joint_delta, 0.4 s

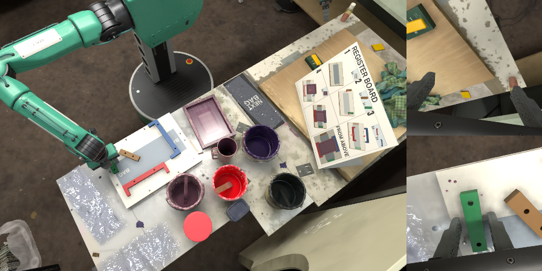R joints -25 101 6 110 93 -68 26, 449 -531 35, 0 1 -100, 6 100 1, 39. L joints 93 96 -80 116 72 -92 64, 452 608 210, 28 31 -91, -73 68 1, 110. Torso joints 459. Base. Camera 895 -392 1056, -29 22 -93, 59 81 1

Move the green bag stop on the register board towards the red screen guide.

R501500500500500500499463
